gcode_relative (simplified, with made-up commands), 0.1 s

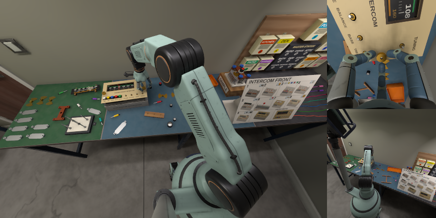R 556 296 129, -1 0 -100, 84 -54 -1, 31, tips 0 -24 147, 21 10 146, -20 13 146. Base. Head -5 60. Camera 35 204 713, 50 -4 -87, -9 -100 0

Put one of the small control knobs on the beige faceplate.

G91 G1 X0.1 Y-8.3 Z8.2 A0.0 B0.0 C0.7 S31.7
